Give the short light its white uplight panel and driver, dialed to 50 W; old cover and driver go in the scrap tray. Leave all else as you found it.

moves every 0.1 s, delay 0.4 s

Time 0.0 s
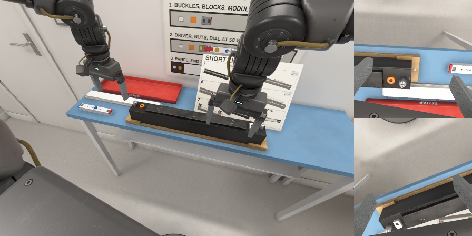C545 R541585324500600500409500541110e589505288 L442587366500600500409500541110e400496324 E525546

hold
R500497500 L500497500
R500491500e500491500 L500491500e500491500
R500483499e500483500 L500483499e500483500
R500476499e500477500 L500476499e500477499
R500474499e499476499 L500473499e500476498
R500475500e499476499 L501474500e501477499
R500478500e500479500 L501478500e500479500
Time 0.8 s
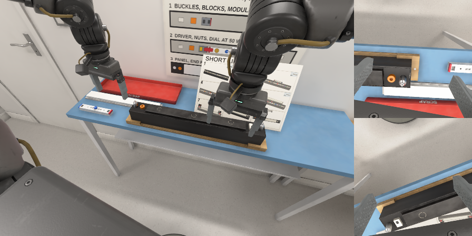C545 R541585324500600500409500541110e589506287 L442587366500600500409500541110e400497324 E525546

R500479500e500479500 L500480500e500479500
R500480500e500480500 L500481500e500480500
R500482500e500481501 L500482500e500481501
R500487500e501485502 L500487500e499484503
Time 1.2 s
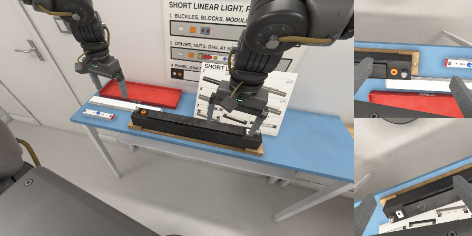C545 R541583324500600500409500541110e589505287 L442585366500600500409500541110e401496324 E525546

L500494500
hold
hold
hold
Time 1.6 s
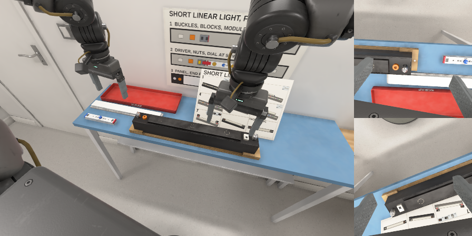C545 R541584324500600500409500541110e589505287 L442586367500600500409500541110e401496324 E525546

hold
hold
B505500507
B516500523
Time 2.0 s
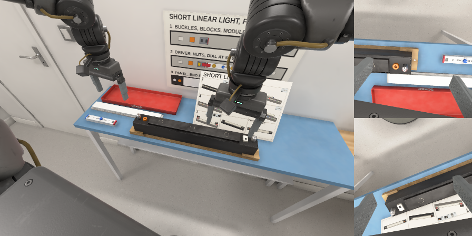C545 R541585324500600500409500541110e589505287 L442587366500600500409500541110e400496324 E525546

L499501501 B529501541
R499502505 B537502552
B538502553
B533501545
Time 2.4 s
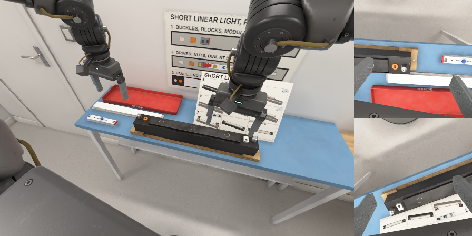C545 R541585325500600500409500541110e589505287 L442586367500600500409500541110e401496325 E525546

B522501529
B511500513
R502497492 L502495493 B511500501
B523500498
